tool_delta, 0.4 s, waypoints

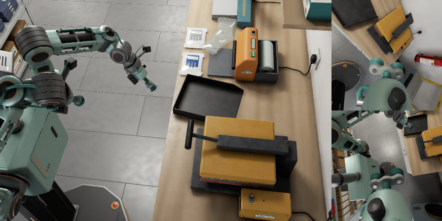R -322 787 618, -4 87 50, 99 11 -12, 40. L -119 1071 890, 54 81 -24, 38 -49 -78, 40. Camera 1518, -5 81 58, 100 6 0

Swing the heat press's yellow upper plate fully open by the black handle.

R500500500 L441509578499510450500
